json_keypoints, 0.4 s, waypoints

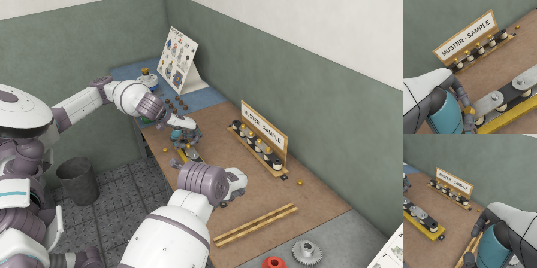R 636 -335 1024, -6 25 -97, 97 26 0, 21, tips 24 29 134, 25 87 135, 9 54 93. L 687 97 909, 0 1 -100, -100 -1 0, 6, tips 24 -38 133, 27 -74 136, 8 -56 79. Base. Camera 391 -887 1693, 28 76 -58, 91 -41 -10
{"right": {"points": [643.3, -364.6, 1139.5, 616.2, -340.1, 1023.5, 655.5, -329.6, 1023.6], "thumb": [24.2, 29.5, 133.6], "index": [25.1, 86.8, 134.9], "middle": [8.5, 54.2, 92.9]}, "left": {"points": [687.2, 95.8, 1028.7, 674.1, 96.6, 908.7, 700.2, 97.0, 908.7], "thumb": [24.2, -38.4, 133.1], "index": [26.8, -74.0, 135.8], "middle": [8.5, -55.8, 79.1]}, "base": [0.0, 0.0, 0.000]}

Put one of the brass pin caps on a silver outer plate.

{"right": {"points": [643.3, -364.6, 1139.6, 616.0, -340.2, 1023.5, 655.7, -329.5, 1023.7], "thumb": [24.3, 29.5, 133.7], "index": [25.0, 86.9, 134.9], "middle": [8.6, 54.4, 92.1]}, "left": {"points": [686.6, 97.0, 1029.0, 672.6, 96.8, 909.0, 701.4, 96.9, 909.1], "thumb": [24.0, -36.4, 132.4], "index": [26.8, -76.0, 135.1], "middle": [8.5, -55.3, 79.3]}, "base": [-0.2, 0.7, -0.001]}
